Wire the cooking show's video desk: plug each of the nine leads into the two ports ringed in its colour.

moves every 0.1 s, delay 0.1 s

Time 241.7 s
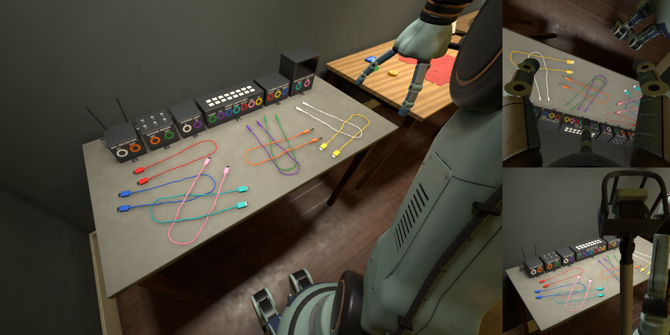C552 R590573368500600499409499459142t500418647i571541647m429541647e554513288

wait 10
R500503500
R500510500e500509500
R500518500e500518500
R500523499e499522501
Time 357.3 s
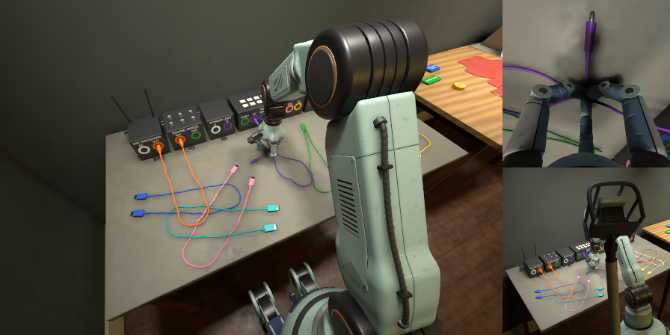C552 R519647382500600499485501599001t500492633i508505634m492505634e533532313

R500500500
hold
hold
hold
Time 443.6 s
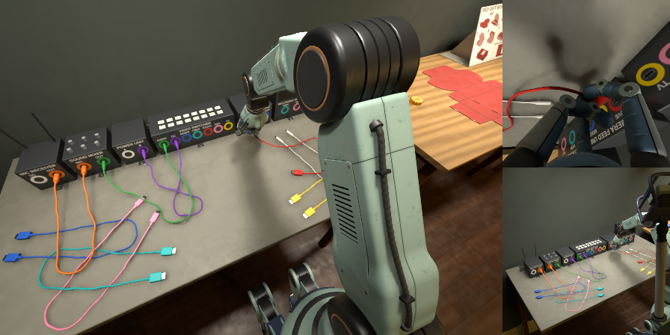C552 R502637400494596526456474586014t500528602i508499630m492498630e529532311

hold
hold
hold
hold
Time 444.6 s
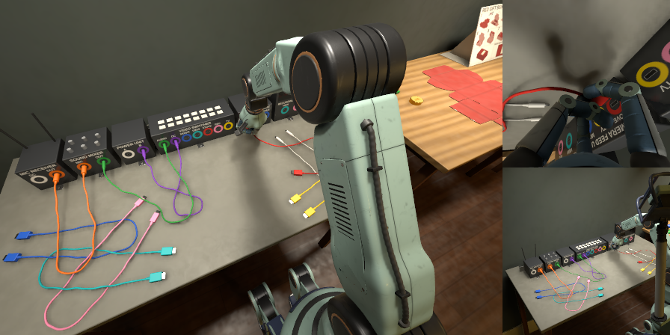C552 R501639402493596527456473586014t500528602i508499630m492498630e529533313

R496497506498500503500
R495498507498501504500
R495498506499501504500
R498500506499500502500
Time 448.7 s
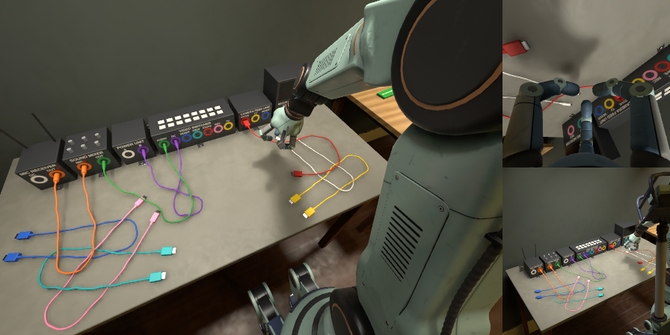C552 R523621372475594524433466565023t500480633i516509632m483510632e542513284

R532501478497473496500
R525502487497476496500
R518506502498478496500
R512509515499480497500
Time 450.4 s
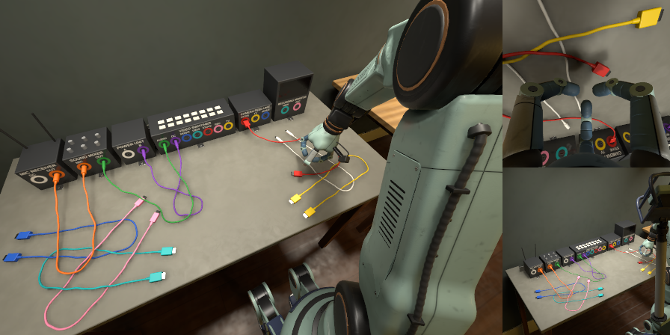C552 R550636364475597501403475506021t500482634i516509632m483510632e550519298

Rt500526481
Rt500524479
Rt500521479
Rt500515482
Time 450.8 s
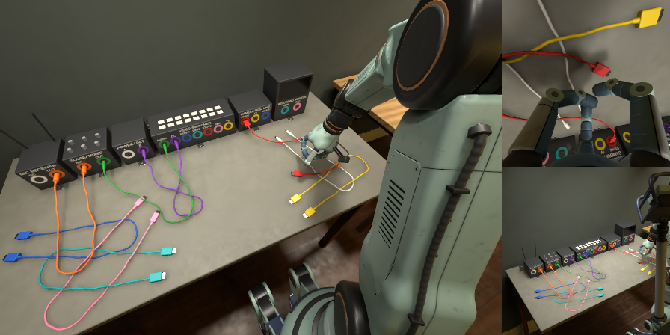C552 R550636364475597501403475506018t500513620i516509632m483510632e550519298

Rt500509489
hold
hold
R499507494
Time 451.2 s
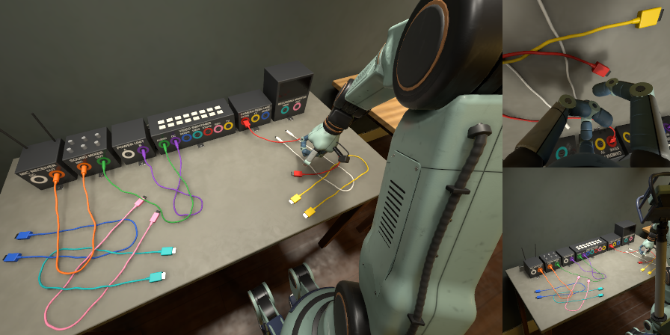C552 R550636364475597501403475506028t500528603i516509632m483510632e550519298

R499515488500501499500
R499522484
R498527483500502500500
R499524489
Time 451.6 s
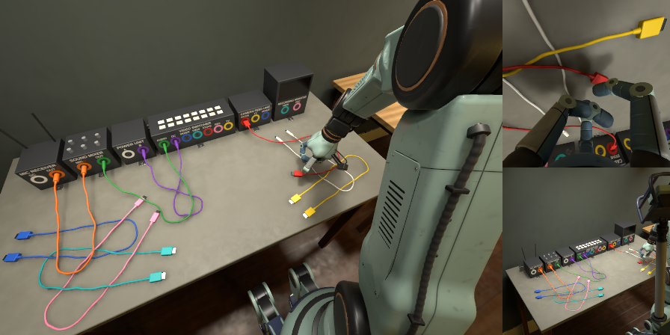C552 R550642360476597501403476507029t500529603i516509632m483510632e549519299

R500516497
R500507500
Rt500500499
hold
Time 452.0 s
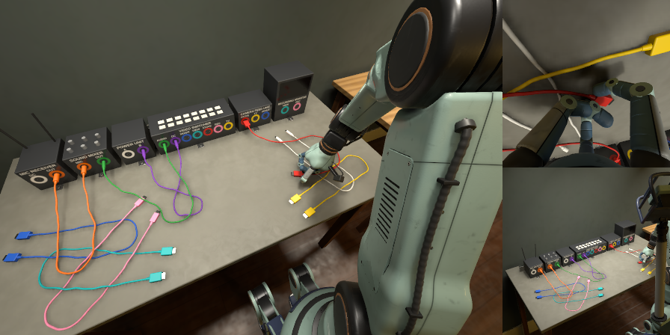C552 R549649357476597501403476508029t500529603i516509632m483510632e550521302

hold
Ri490494502m509494502
Rt500500501i489494500m511494500
R500501500i487493495m513492495
Ri485491489m514491490
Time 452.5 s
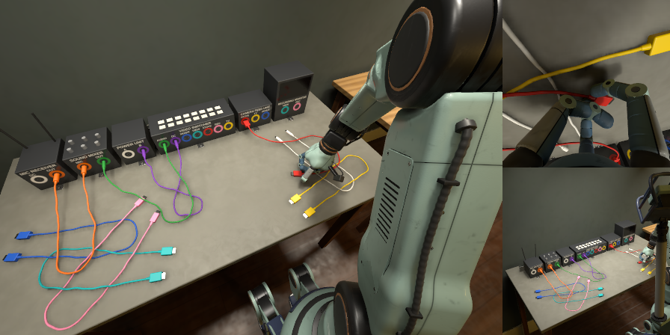C552 R549649357476597501403476508020t500529602i510506633m489507634e550521302

Ri485491485m515491486
Ri484493485m516493485
Ri483497485
Rt500500499i484499488m516499488
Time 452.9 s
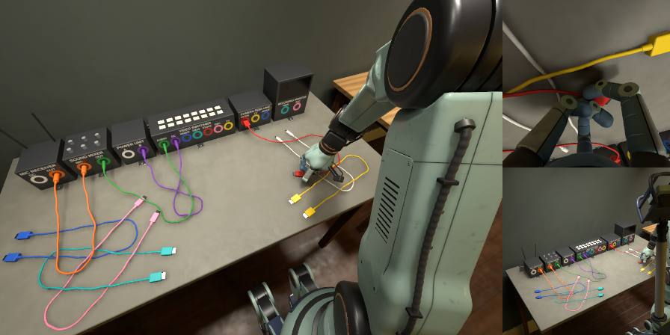C552 R549649357476597501403476508014t500529603i507498629m492499629e550521302

hold
hold
R500495500
R500488500
R500476500
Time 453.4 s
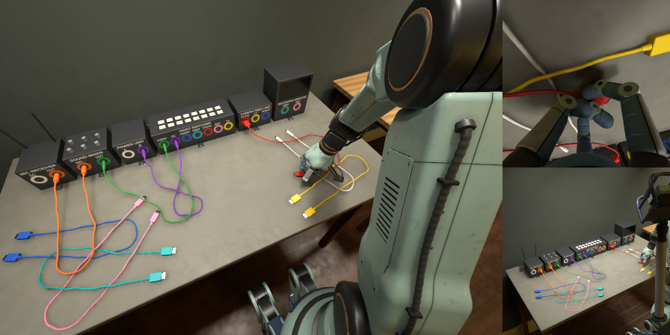C552 R549649357476597501403476508014t500529602i507498628m492499629e550521301

R499465500
R495458501500502500500
R489459503500504500500
R476469506500509500500
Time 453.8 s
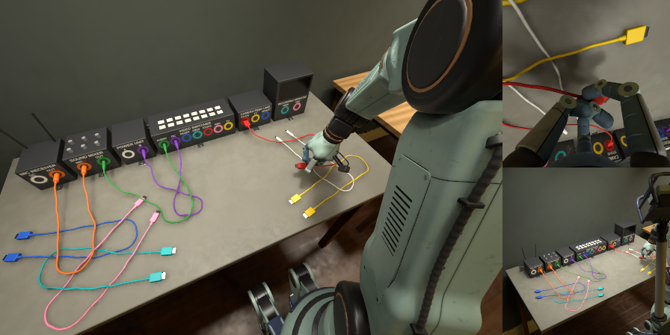C552 R549635357476597502403476509013t500528602i507498628m492499629e548516292

R464482508500514501500
R453492511501518501500
R445498513501522502500
R442500513501523502500
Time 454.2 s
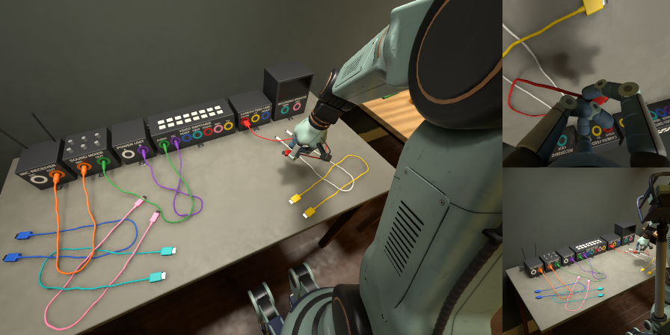C552 R534626361477597507407476528014t500529602i507498628m492499629e544513285

R441500514501523502500
R440500514501524502500
R439501514502524501500
R439501514502524501500
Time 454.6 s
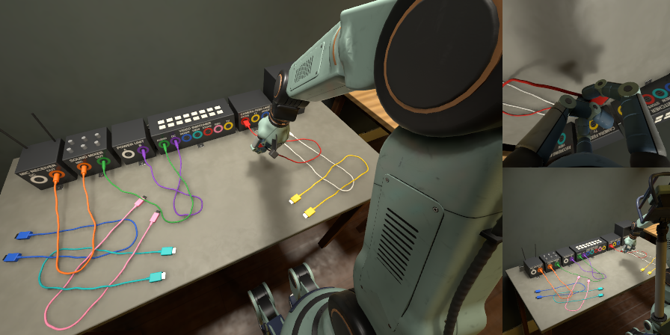C552 R508626367480597516422474558014t500529602i507498628m492499629e538514287

R440500514502523502500
R443500514502522501500
R448502513501520501500
R457510515501516501500
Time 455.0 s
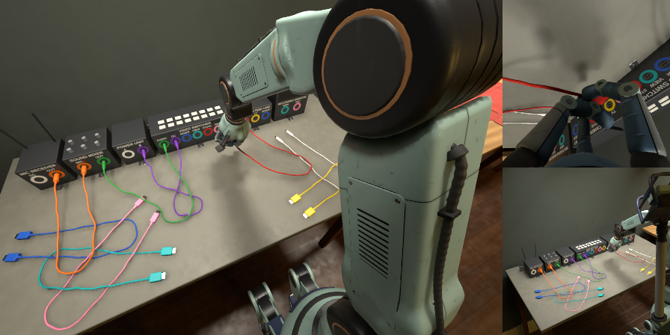C552 R483626373487596524446473580013t500529602i507498628m492499629e528519293

R468518517501512501500
R479525519501507501500
R487529519
R492523517
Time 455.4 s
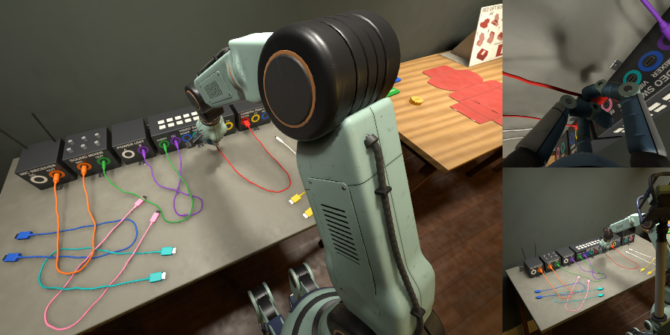C552 R468633380492596527462472588014t500529602i507498628m492499629e518529302

R495512513
R498504506
hold
hold
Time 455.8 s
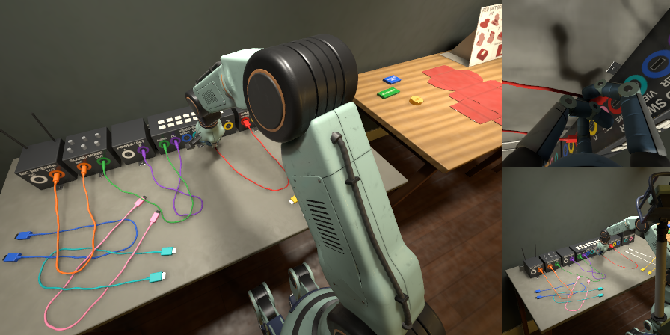C552 R465640386492596527462471588013t500528602i507498628m492499629e515535307

R500500502502500502500
R499500503503501503500
R499499504503501503500
R499499504503501503500
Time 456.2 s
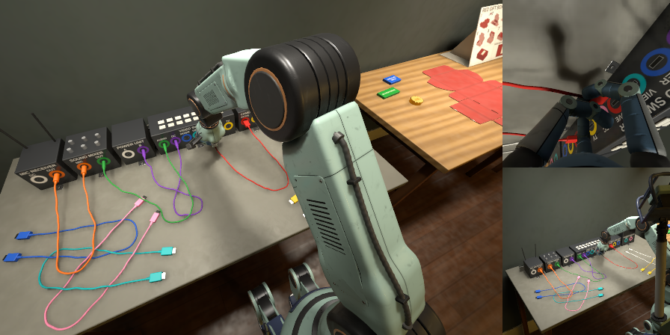C552 R465640387490595530464469588014t500529602i507498628m492499629e515534307

hold
hold
hold
R496498502500501498500
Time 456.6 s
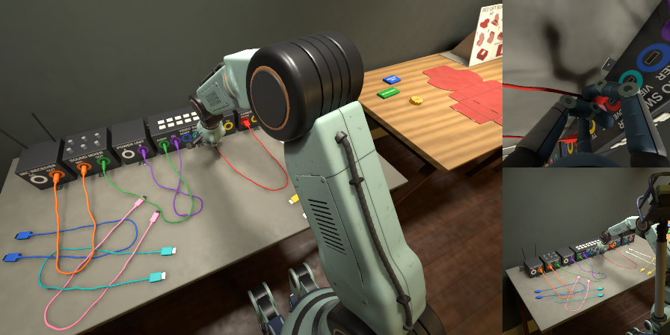C552 R465639388487594532465465587014t500529602i507498628m492499629e516534307

R494496504501502496500
R496499505
R500502505
R502503506
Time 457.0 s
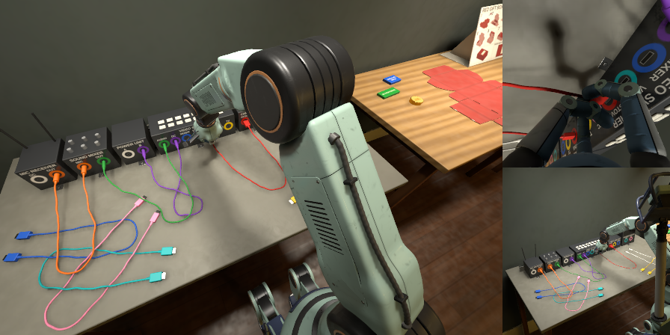C552 R463639389491594533466466587013t500529602i507498628m492499629e514535308

R501503505
R499501504
R497499505
R496499507502500501500
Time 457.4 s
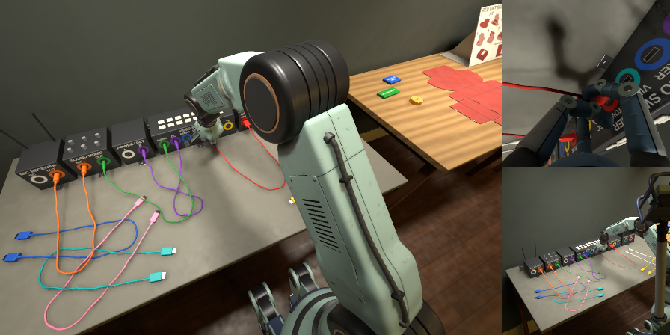C552 R463640391491594533465466587014t500529602i507498628m492498628e513537309

R496500508504500501500
R496500509503500501500
R495500511502500501500
R495501512
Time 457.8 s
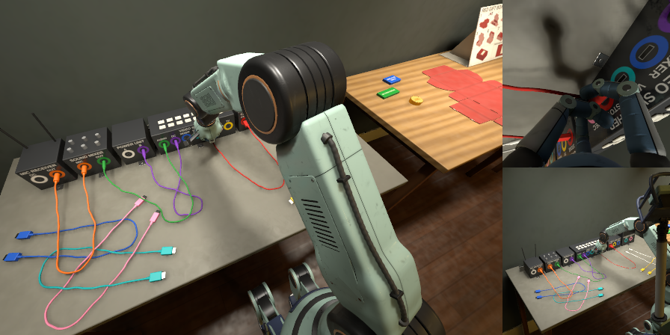C552 R462639394490593536466462586015t500528602i507495626m492495627e513537310

R495501510
R497501506
R500500500
R502500496
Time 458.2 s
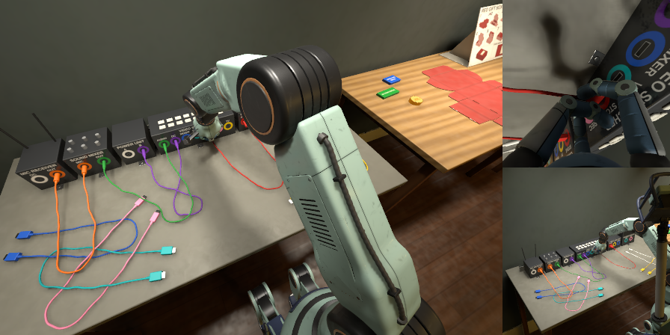C552 R461639395490592537466462586018t500529602i507491624m491492625e512538311

R503500494t500500501
R502500496i484502490m516502490
hold
hold
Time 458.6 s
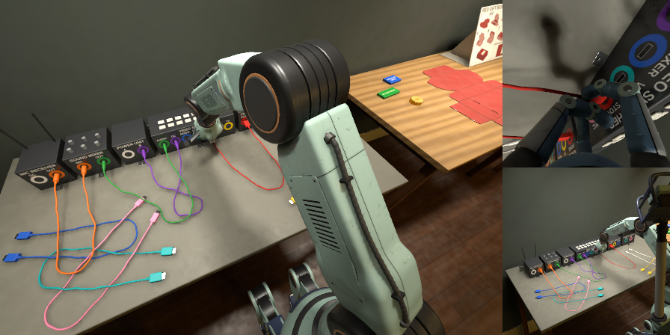C552 R463639393490592538466461586014t500529602i507497628m492498628e513536309

R500500500t500489513i501507504m499507505
R500500501t500462528i512514506m490514506
R499500501t500458527i513516506m488515506
R499500502t500467517i513517504m487514504
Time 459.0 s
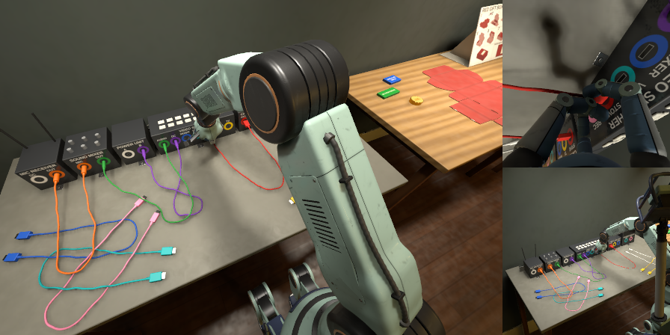C552 R463639393490592537466462586009t500518615i510500630m490501631e513536309

R500500501t500475509i510513503m491513502
R502500497t500478508i501504501m497508501
R504494492t500479508i496497499m503498499
R505486489t500483507i494495499m505495499
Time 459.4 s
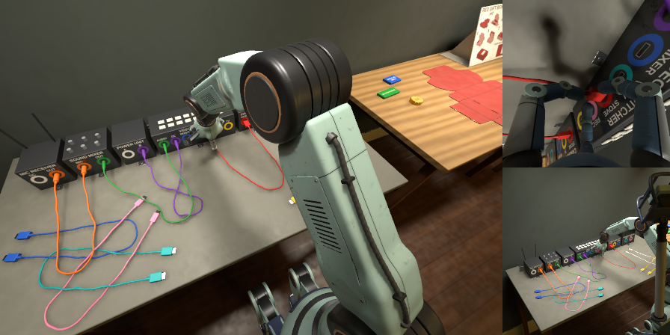C552 R463638392490592537466461586029t500486629i523515634m478515634e514535308

R508477486500501500500t500490504
R513471485499503500500t500503500m503497499
R522478489498509500500t500510497i499499499
R531488496497516499500t500511497
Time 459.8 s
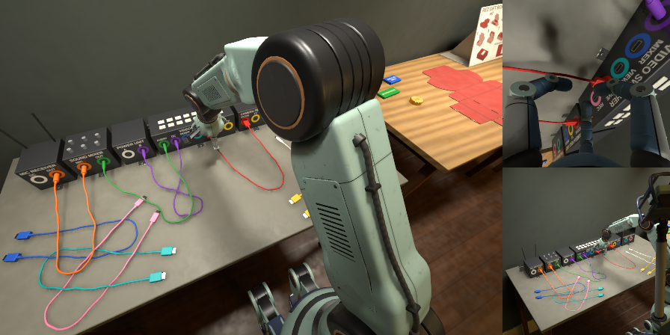C552 R467629387491592537468462587031t500469636i517510633m483511633e518528302

R540496502496522499500
R548498505495526500500t500503499
R552499507494528500500
R554500507494529501500
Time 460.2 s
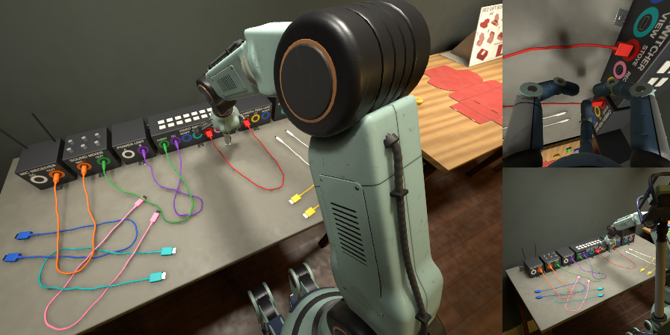C552 R484626386502594533496467594023t500480633i516510632m483510633e524525300

R554500507495529501500
R555500506495529501500
R555500503495529502500
R555500500496528503500
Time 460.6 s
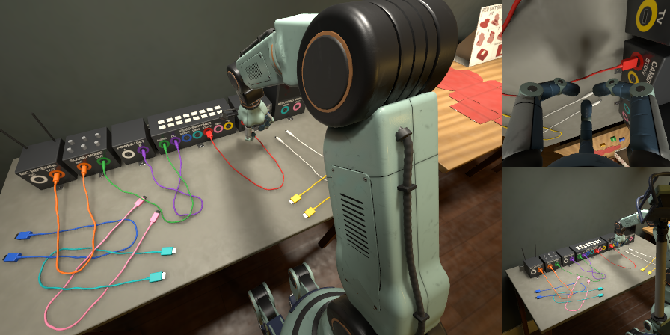C552 R508626389512597522538475589022t500481632i516510632m483510633e529525303

R557500495496527503500
R557500491496527503500
R557500487497526503500
R557500484497525503500
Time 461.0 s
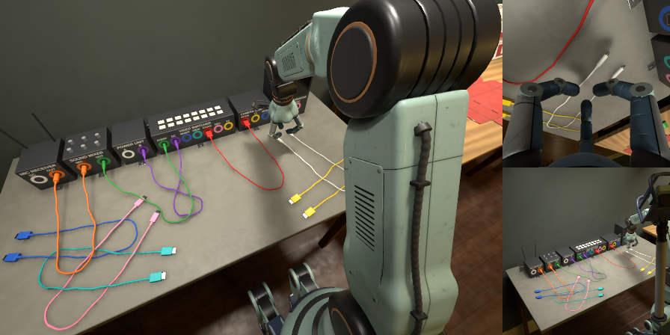C552 R533626387514599510572483567022t500481632i516510632m483510633e537523303

R556499482498524503500
R556500481498524504500
R557500480499524504500
R557500480499524504500
